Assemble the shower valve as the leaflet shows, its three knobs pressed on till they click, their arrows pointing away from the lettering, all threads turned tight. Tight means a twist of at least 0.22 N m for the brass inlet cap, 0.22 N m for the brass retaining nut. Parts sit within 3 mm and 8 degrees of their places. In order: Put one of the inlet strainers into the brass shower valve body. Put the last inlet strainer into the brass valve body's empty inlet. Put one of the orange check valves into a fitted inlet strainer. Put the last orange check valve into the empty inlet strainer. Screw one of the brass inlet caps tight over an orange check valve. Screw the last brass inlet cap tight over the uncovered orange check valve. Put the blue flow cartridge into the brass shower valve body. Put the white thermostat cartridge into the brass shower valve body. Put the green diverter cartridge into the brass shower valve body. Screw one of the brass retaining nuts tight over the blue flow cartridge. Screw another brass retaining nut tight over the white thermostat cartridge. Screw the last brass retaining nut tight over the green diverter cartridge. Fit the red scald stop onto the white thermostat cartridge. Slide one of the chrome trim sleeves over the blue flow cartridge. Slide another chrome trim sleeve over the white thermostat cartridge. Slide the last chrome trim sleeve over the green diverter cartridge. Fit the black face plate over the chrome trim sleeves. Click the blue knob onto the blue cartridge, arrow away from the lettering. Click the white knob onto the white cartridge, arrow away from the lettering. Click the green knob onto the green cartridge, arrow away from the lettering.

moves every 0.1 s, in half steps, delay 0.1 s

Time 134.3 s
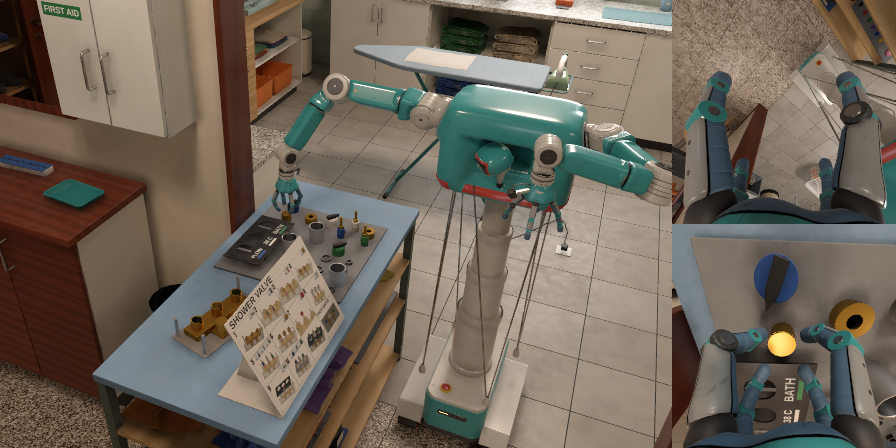C533 R462816761500600500542500409050t500468624i531500623m500531623r469500623e506708780 L639736622501600500408501539126t500573623i573500623m500427623r427500623e709697613

R498514501
R496530501
R496534499
R498526499
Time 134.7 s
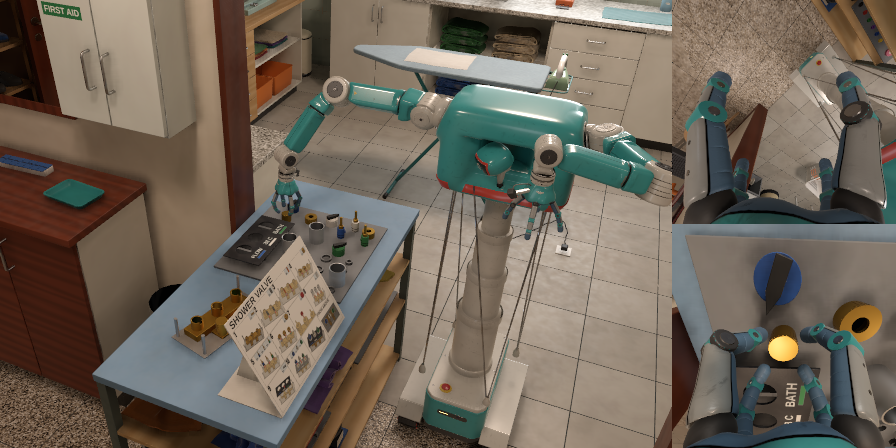C533 R462819761500600500542500409050t500468624i531500623m500531623r469500623e506711780 L639736622500600500408500539126t500573623i573500623m500427623r427500623e709697613

R502512501
R502502501
hold
Rt500505500i495500500m500496500r505500500
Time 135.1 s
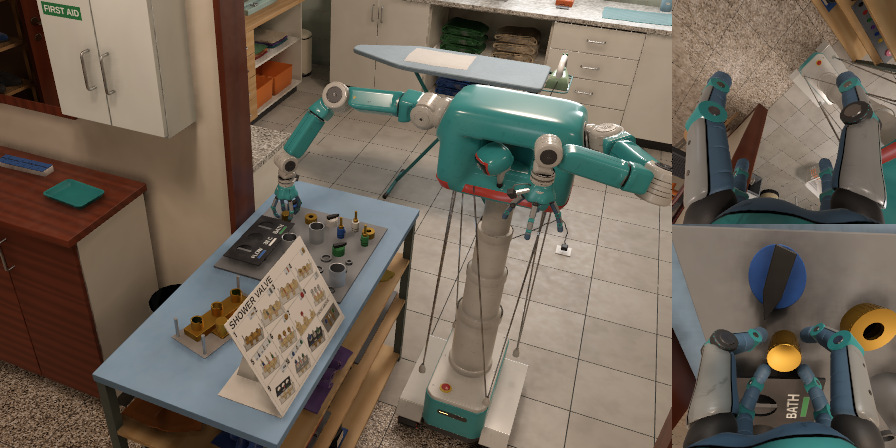C533 R462823761500600500542500409050t500468624i531500623m500531623r469500623e506715780 L639736622501600500408501539126t500573623i573500623m500427623r427500623e709697613

Rt500506500m500495500r506500500
Rt500506500i494500500r506500500
Rt500506500i494500500m500495500r506500500
Rt500506500i494500500m500495500r506500500
